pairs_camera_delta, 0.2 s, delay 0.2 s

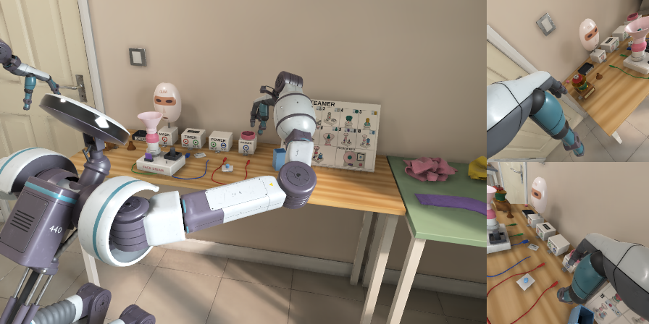R 56 -149 1500, -25 89 38, -34 -45 82, 41, tips 21 15 153, 21 100 154, 9 54 93. L -826 -249 1462, -2 90 44, -47 38 -79, 119, tips 21 14 152, 30 -130 154, 6 -130 154. Base. Camera 722, 3 -90 -44

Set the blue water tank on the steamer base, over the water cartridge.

R: position x=+92 y=+22 z=+5 rotation rx=+0.4 ry=+6.0 rz=+0.5 grip=+1 thumb thumb_x=+0 thumb_y=+1 thumb_z=+0 index index_x=+0 index_y=+0 index_z=+0 middle middle_x=+0 middle_y=+0 middle_z=+0 | L: position x=+0 y=+0 z=-1 | base forward=+0 left=+0 turn_left=+0.0
